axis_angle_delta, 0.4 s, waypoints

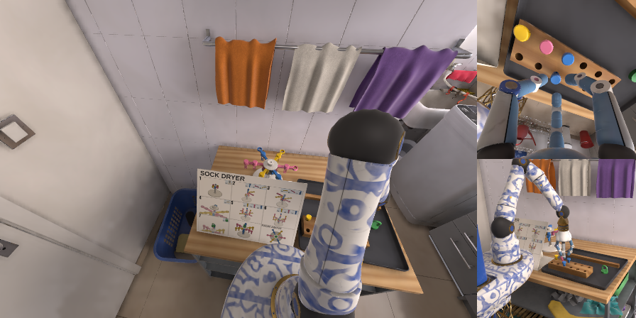R 343 -171 108, 1 1 -100, -6 -100 -1, 33, tips 0 -25 147, 21 12 147, -21 12 147. Base. Camera 18 164 797, 66 11 -74, 17 -99 0

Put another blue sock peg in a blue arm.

position: -1.1 -0.3 -1.1; rotation: -0.46 0.71 0.53 0.6; gripper: 3.3; index: 0.0 0.0 0.0; middle: 0.0 0.0 0.0
base: 0.0 0.0 0.0
